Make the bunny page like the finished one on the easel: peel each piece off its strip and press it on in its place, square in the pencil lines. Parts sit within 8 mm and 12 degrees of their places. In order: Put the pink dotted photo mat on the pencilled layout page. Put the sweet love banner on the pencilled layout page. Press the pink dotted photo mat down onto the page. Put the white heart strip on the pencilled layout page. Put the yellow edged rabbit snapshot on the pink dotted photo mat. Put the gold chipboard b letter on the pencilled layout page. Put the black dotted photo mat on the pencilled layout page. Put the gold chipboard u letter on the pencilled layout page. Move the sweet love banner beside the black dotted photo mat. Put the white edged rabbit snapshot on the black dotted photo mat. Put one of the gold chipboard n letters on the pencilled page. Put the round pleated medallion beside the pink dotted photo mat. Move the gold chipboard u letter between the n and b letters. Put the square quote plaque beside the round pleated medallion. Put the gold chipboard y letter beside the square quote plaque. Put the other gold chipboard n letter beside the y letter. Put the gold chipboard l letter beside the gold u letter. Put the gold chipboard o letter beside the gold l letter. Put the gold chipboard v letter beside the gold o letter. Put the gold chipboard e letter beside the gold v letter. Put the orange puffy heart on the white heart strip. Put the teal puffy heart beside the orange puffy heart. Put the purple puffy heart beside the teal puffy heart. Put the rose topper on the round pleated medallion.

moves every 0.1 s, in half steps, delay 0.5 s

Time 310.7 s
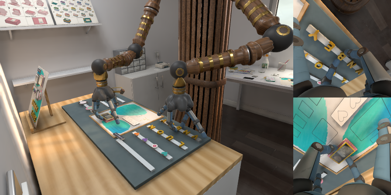C522 R435620484500600500421500439047t500466679i635500667m500533679r366500666e477544580 L532621442500600500579500561027t500524679i646500658m500477680r355500658e633523444

R480480487493500510500r498500498 L500482503i497500502m500505498r505500504
R463494476490500513500i503500497r497500497 L500480503
R467502477i502500498 L500482503
R483506489498500503500 L500486503
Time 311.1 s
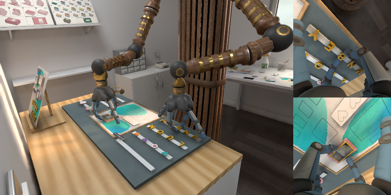C522 R435619484499600499421499439050t500465679i644500659m500535679r357500660e477545580 L532621442500600500579500561026t500523679i637500664m500477679r361500663e633523444

R494508498i503500497 L500492503
R500510503
R500506503
R500506503 L500498503
